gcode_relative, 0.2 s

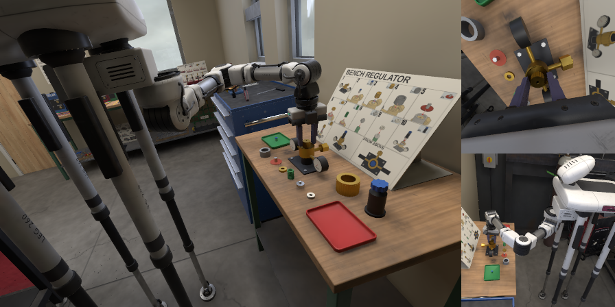R 660 -30 942, -1 0 -100, 99 -15 -1, 35. Base. Camera 309 -633 1282, 12 88 -46, 96 -22 -17

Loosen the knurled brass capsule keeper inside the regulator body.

G91 G1 X0.4 Y0.1 Z0.1 A0.0 B0.1 C-23.0 S35.4
